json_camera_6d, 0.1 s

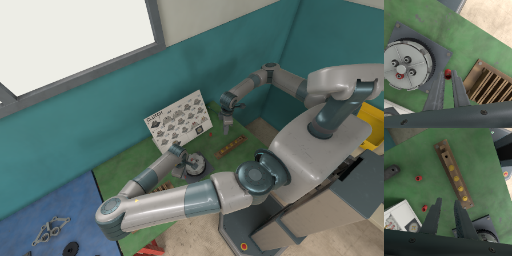R 207 15 1102, 8 61 79, 2 79 -61, 28. L -47 267 1000, 8 60 80, -29 78 -55, 16. Base. Camera 1065, -8 -60 -80
{"right": {"position": [0.207, 0.015, 1.102], "rotation": [0.996, -0.069, -0.054, 0.021, 0.791, -0.612], "gripper": 0.028}, "left": {"position": [-0.047, 0.267, 1.000], "rotation": [0.953, 0.193, -0.234, -0.293, 0.780, -0.553], "gripper": 0.016}, "base": [0.000, 0.000, 0.000]}

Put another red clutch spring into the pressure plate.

{"right": {"position": [0.163, 0.012, 1.171], "rotation": [0.968, 0.146, -0.202, -0.238, 0.784, -0.573], "gripper": 0.028}, "left": {"position": [-0.038, 0.207, 1.009], "rotation": [0.921, 0.265, -0.287, -0.383, 0.758, -0.529], "gripper": 0.000}, "base": [0.000, 0.000, 0.000]}
